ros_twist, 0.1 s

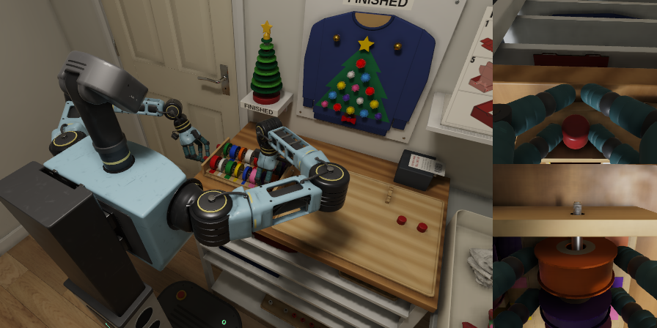R 464 -167 47, 0 0 -100, -100 -4 0, 53, tips 19 -34 131, 19 35 131, -19 35 131, -19 -34 131. L 452 130 43, 1 -42 -91, 100 3 0, 3, tips 19 12 129, 19 -7 128, -19 -17 131, -19 18 131. Base. Camera -218 -510 802, 63 40 -66, 51 -86 -4

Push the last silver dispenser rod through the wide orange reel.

right_twist: {linear: {x: 0.000, y: 0.000, z: 0.000}, angular: {x: 0.00, y: 0.00, z: 0.00}}
right_gripper: {position: 0.039}
right_thumb: {thumb_x: 0.000, thumb_y: 0.000, thumb_z: 0.000}
right_index: {index_x: 0.000, index_y: 0.000, index_z: 0.000}
right_middle: {middle_x: 0.000, middle_y: 0.000, middle_z: 0.000}
right_ring: {ring_x: 0.000, ring_y: 0.000, ring_z: 0.000}
left_twist: {linear: {x: 0.001, y: -0.014, z: 0.000}, angular: {x: 0.00, y: 0.00, z: 0.00}}
left_gripper: {position: 0.003}
left_thumb: {thumb_x: 0.000, thumb_y: 0.000, thumb_z: 0.000}
left_index: {index_x: 0.000, index_y: 0.000, index_z: 0.000}
left_middle: {middle_x: 0.000, middle_y: 0.000, middle_z: 0.000}
left_ring: {ring_x: 0.000, ring_y: 0.000, ring_z: 0.000}
cmd_vel: {linear: {x: 0.000, y: 0.000}, angular: {z: 0.00}}
